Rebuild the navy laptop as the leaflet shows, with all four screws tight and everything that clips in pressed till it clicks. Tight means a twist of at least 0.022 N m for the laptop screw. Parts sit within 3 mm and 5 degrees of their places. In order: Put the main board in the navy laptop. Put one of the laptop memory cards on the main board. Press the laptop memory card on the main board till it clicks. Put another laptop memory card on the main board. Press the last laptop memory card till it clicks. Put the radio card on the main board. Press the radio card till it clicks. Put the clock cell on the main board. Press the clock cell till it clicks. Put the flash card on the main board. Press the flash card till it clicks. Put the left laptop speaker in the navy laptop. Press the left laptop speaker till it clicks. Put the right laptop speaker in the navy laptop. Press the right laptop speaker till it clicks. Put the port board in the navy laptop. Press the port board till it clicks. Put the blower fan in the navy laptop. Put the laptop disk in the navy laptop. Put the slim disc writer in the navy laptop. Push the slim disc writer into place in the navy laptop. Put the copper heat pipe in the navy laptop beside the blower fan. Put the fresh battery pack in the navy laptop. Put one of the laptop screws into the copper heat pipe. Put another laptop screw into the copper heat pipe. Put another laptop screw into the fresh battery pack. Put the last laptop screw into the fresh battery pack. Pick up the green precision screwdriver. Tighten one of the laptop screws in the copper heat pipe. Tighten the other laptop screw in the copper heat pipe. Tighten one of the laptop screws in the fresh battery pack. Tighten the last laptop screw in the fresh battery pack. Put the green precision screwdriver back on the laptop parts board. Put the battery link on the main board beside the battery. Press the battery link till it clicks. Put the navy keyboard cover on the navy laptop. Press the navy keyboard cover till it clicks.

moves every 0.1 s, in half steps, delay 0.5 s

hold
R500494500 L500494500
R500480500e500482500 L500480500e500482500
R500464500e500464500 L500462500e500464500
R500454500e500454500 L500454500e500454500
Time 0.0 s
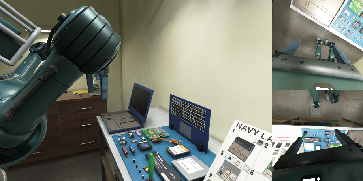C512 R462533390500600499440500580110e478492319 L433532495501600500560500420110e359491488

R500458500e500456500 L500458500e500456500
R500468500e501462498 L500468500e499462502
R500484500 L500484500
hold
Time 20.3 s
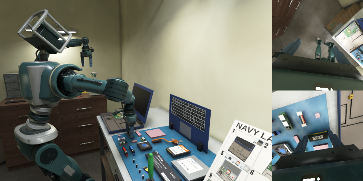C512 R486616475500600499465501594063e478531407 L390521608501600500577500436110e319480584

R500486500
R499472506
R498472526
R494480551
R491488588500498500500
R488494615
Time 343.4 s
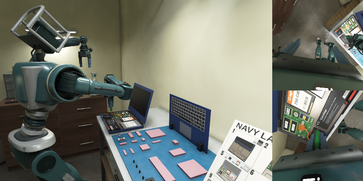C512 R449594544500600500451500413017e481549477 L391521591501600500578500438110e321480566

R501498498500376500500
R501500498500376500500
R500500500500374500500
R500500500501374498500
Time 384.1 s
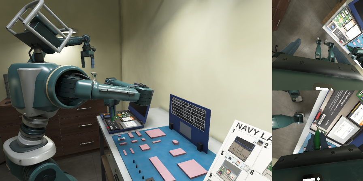C512 R459593491500600500522500598017e505542431 L404521569501600500578500437110e334480543

R499500502498376499500
R499500502500376500500
R500500500500374500500
R498500499501382498500
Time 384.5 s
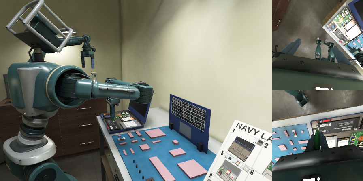C512 R459593491500600500437500578017e505540431 L403521569501600500578500437110e334480543

R498506499501424498500
R500512500500478500500
R500510500500544500500e500504500
R502504501500596500500e500504500
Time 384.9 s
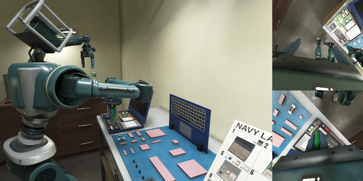C512 R459593491500600500400500499017e505539432 L403521569501600500578500437110e334480543

R502504501500622500500
R503504499499628502500
R503504499500628500500
R503504499500628500500
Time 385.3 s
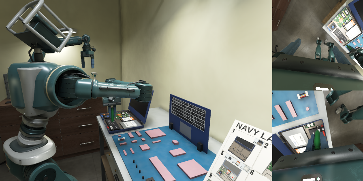C512 R459594491500600500402500479017e505539432 L403521569501600500578500437110e334480543

R501504498500628500500e498510499
R501504498500628500500
R501504498500628500500
R501504498500626500500
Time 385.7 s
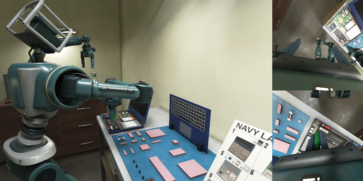C512 R459594491500600500421500561017e505541431 L403521569501600500578500437110e334480543

R501504498500626500500
R500504500500628500500e498510499
R500504500500628500500
R500504500500628500500
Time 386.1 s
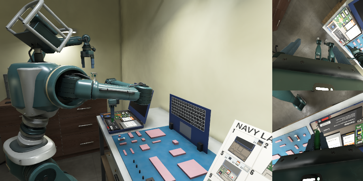C512 R459594491500600500499500600017e505543431 L403521569501600500578500437110e334480543

R500504500502628501500
R500504500502628501500
R500504500500628500500e498510499
R499504502500628500500
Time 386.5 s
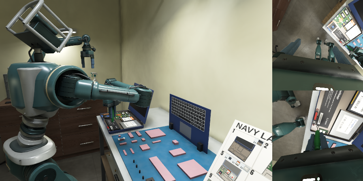C512 R459594490500600499577500563017e504545431 L403520569501600500578500437110e334480543

R499504502500628500500
R500504500500626500500
R500504500500626500500
R502504501500628500500
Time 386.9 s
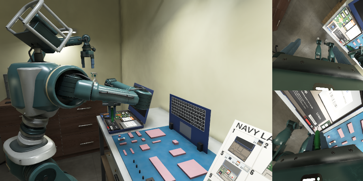C512 R459594490500600500598500479017e504547431 L403521569501600500578500437110e334480543

R502504501500628500500
R502504501500620500500
R502504501500578500500
R502504501500532500500
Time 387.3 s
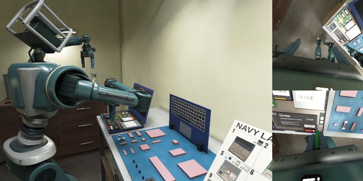C512 R459594491500600500545500411017e503550431 L403521569501600500578500437110e334480543

hold
hold
R500498500
R500494500501494498500
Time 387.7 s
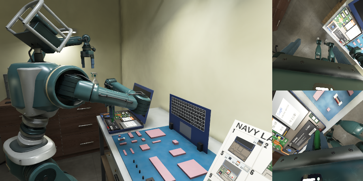C512 R459594491500600500470500405017e502554431 L403521569501600500578500437110e334480543

R500492500501452498500
R500496500500406500500
R501498498498380499500e506480501
R501500498500376500500
R500500500500376500500
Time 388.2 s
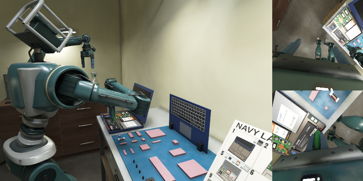C512 R459594491500600500468500405017e502554431 L403521569501600500578500437110e334480543

R501500498500376500500
R500500500501374498500
R500500500501374498500
R500500500500374500500
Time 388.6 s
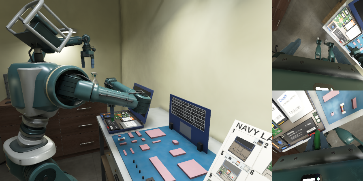C512 R459593491500600500533500406017e503550431 L403521569501600500578500437110e334480543

R503498499500376500500
R503500499500376500500
R500500500500374500500e504482500
R499500502500374500500
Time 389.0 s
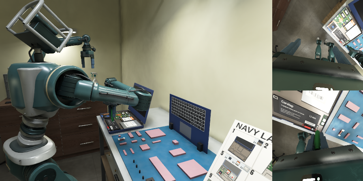C512 R459593490500600500595500467017e504548431 L403521569501600500578500437110e334480543

R502500501500376500500
R502500501501376498500
R500500500501374498500
R499500502500374500500
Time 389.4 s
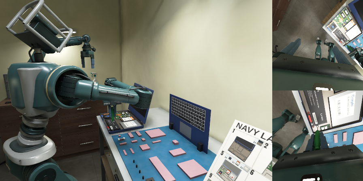C512 R459593490500600500585500553017e504545431 L403521569501600500578500437110e334480543

R499500502500374500500
R499500502500376500500
R500500500499376497500
R500500500499374497500
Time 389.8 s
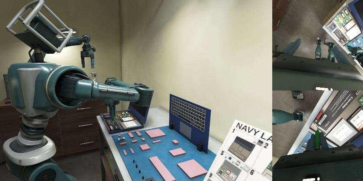C512 R459593491500600500511500599017e505543431 L403521569501600500578500437110e334480543

R499498502501374498500
R499500502500374500500e502484501
R500502500500384500500
R500506500500426500500
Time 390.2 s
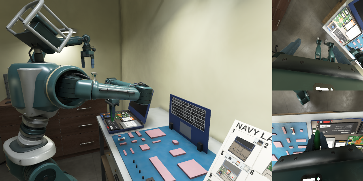C512 R459593491500600500429500571017e505541431 L403521569501600500578500437110e334480543

R498510499500478500500
R500508500500544500500
R502504501500596500500
R502504501500622500500
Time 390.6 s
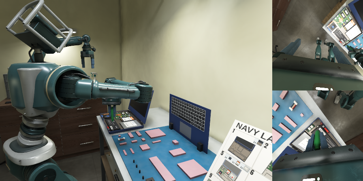C512 R459593491500600500401500488017e505538432 L404520569501600500578500437110e334480543

R503504499500626500500
R503504499500626500500
R503504499500628500500
R501504498500628500500
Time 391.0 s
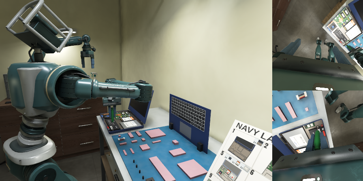C512 R459594491500600500401500488017e505540432 L403521569501600500578500437110e334480543

R501504498500628500500
R501504498500628500500e498510499
R501504498500628500500
R501504498500626500500
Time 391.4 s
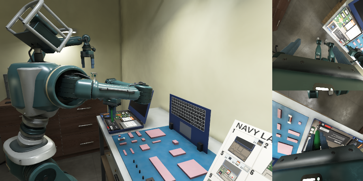C512 R459594491500600500428500569017e505542431 L403521569501600500578500437110e334480543

R500504500500626500500
R500504500500628500500
R500504500500628500500
R500504500502628501500e497512496
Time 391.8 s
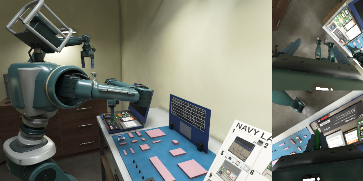C512 R459594491500600500510500599017e505544431 L403521569501600500578500437110e334480543

R500504500500628500500
R500504500500628500500
R500504500500628500500
R500504500500626500500
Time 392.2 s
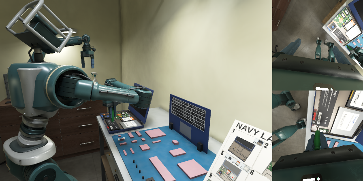C512 R459594490500600499584501554017e504547431 L403521569501600500578500437110e334480543

R499504502500626500500
R499504502500628500500
R500504500500628500500e496512500
R502504501500628500500
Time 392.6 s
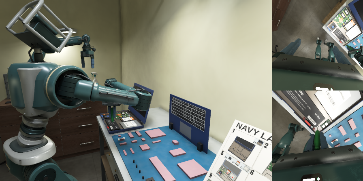C512 R459594490499600500595500468017e503550431 L403521569501600500578500437110e334480543

R502504501500620500500
R502504501500578500500
R502504501500532500500
hold
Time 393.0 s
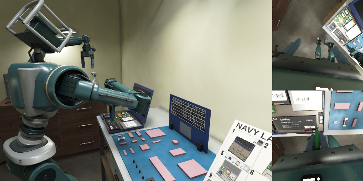C512 R459594491500600500534500406017e502553431 L403521569501600500578500437110e334480543

hold
R500498500
R500494500501494498500
R500492500501452498500e510468503
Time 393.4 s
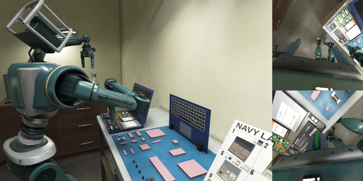C512 R459594491499600500468500405017e501555431 L403521569501600500578500437110e334480543

R500496500500404500500e512460502
R501498498500380500500
R501500498500376500500
R501498498501376498500
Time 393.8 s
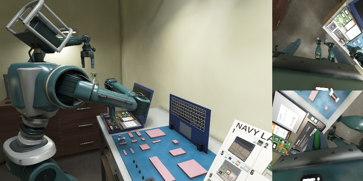C512 R459594491500600500469500405017e502555431 L404521569501600500578500437110e334480543

R500500500501376498500
R500500500500374500500
R500500500500374500500
R501500498501376498500
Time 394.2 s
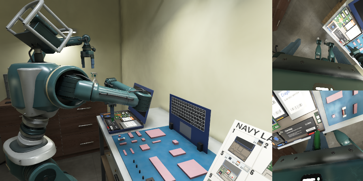C512 R459593491500600500544500410017e504549431 L403521569501600500578500437110e334480543

R501500498501376498500
R502500501500374500500
R502500501498374499500e504482502
R502500501501374498500
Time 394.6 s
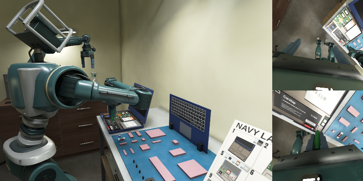C512 R459593491500600500598500478017e504546431 L403521569501600500578500437110e334480543

R502498501501376498500
R500500500500376500500
R499500502498376499500
R499500502498374499500
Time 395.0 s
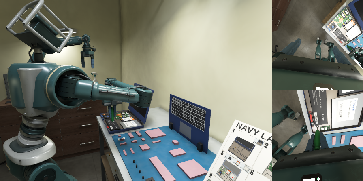C512 R459593490500600500578500563017e505544431 L404521569501600500578500437110e334480543

R499500502500374500500
R500500500500374500500
R500500500501376498500
R499500502501376498500
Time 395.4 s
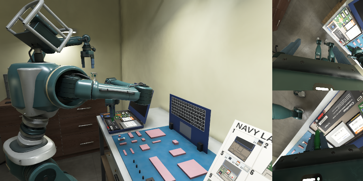C512 R459593491500600500500500600017e505542431 L403521569501600500578500437110e334480543

R499500502500374500500e501486503
R500500500498374499500
R500500500501384498500
R498506499500426500500
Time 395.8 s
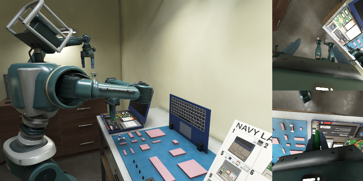C512 R459593491500600500421500562017e505540431 L403521569501600500578500437110e334480543

R500510500500478500500
R500510500500544500500
R502506501500596500500
R502508501500620500500
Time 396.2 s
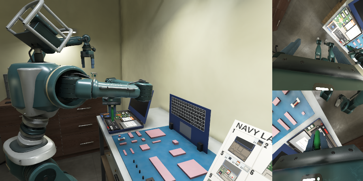C512 R459593491500600500402500479017e505538432 L403521569501600500578500437110e334480543

R503508499500626500500
R503508499500628500500
R503510499502628501500e501508494
R503510499502628501500
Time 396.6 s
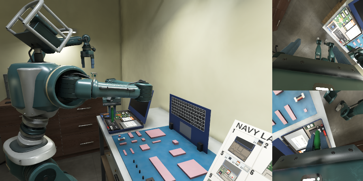C512 R459594491500600500400500499017e505539432 L403520569501600500578500437110e334480543

R501512498500628500500
R501512498500626500500
R501512498500626500500
R501514498502628501500
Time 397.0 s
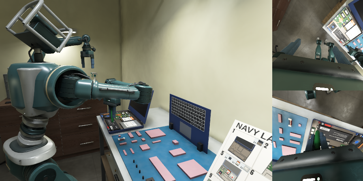C512 R459594491500600500437500577017e505541431 L403521569501600500578500437110e334480543

R501514498502628501500
R500514500499628502500
R500516500499628502500
R500516500500628500500
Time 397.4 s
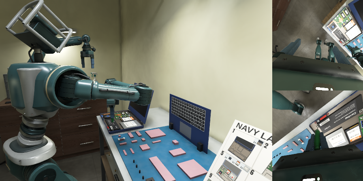C512 R459594491500600500521500598017e505543431 L403521569501600500578500437110e334480543

R500516500500626500500e497516496
R500516500500626500500e497514496
R500516500502628501500
R500516500500628500500
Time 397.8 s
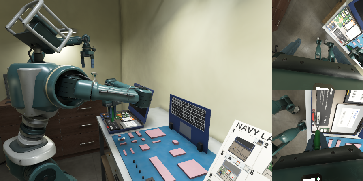C512 R459594490500600499590500544017e504546431 L403521569501600500578500437110e334480543

R502516501500628500500
R502516501500628500500
R502516501500628500500
R502516501500630500500
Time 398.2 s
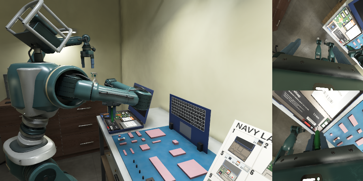C512 R459594490500600500591500458017e503549431 L403520569501600501578500437110e334480543

R502516501500622500500
R502516501500580500500
hold
hold
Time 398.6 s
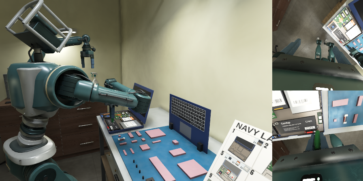C512 R459594491500600500524500403017e502552431 L403520569501600501578500437110e334480543

hold
R503504499
R500494500e504490500
R497484501e506482505
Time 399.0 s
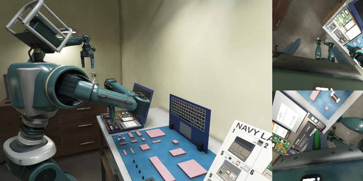C512 R459594491500600500468500405017e501555431 L403520569501600500578500437110e334480543

R492478503e505476512
R493484501
R497494501
hold
hold
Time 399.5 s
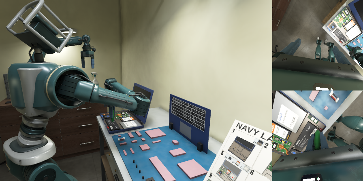C512 R459593491500600500467500405017e502553432 L404521569501600500578500437110e334480543

hold
hold
hold
R501492503500496500500
R503486508500488500500e505474507
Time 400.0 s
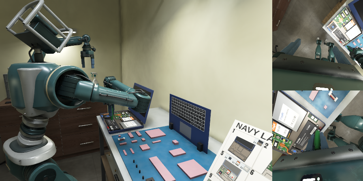C512 R458591491500600500467500406017e502551433 L403521569501600500578500437110e334480543

R508488524500464500500e506464514
R515496541500438500500
R521500556500412500500
R527500566500398500500
R527500570503390499500
R527500570503390499500
R526498567501392498500
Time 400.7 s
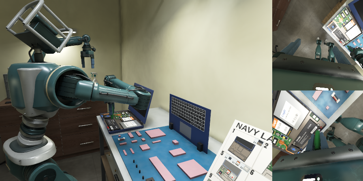C512 R459589494500600500485500401017e503546436 L403521569501600500578500437110e334480543

R523498564501398498500
R517500549501422498500
R513500531502448501500
R506500514502474501500
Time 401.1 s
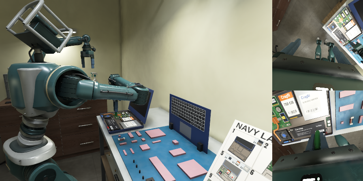C512 R464589508500600500554500416017e500543444 L403521569501600500578500437110e334480543

hold
hold
hold
hold
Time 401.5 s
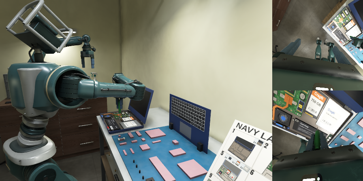C512 R469589520500600500593500465017e497541451 L403521569501600500578500437110e334480543

hold
B501502500
B505508500
B510517500
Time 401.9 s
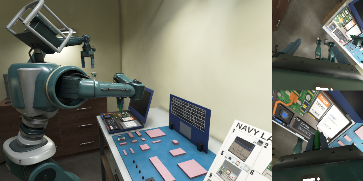C512 R469589521500600500596500471017e497541451 L403521569501600500578500437110e334480543

B514525499
R498502504498500499500 B516529499
B517531499
B517529499
B515525499
B510517500
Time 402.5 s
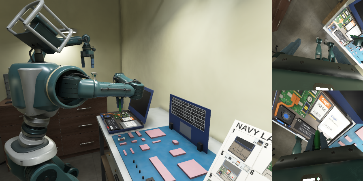C512 R467589525500600501596500471017e494541457 L402520573501600501578500437110e331480550

B505509500
hold
hold
hold
